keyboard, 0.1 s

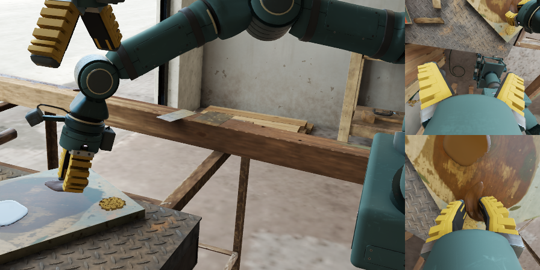R -219 391 796, -24 96 -11, -42 0 91, 25. L -146 124 597, 0 100 0, 37 0 93, 87. Camera 1254, 2 34 94, 100 -5 0

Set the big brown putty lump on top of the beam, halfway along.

R> r4 w3 x2
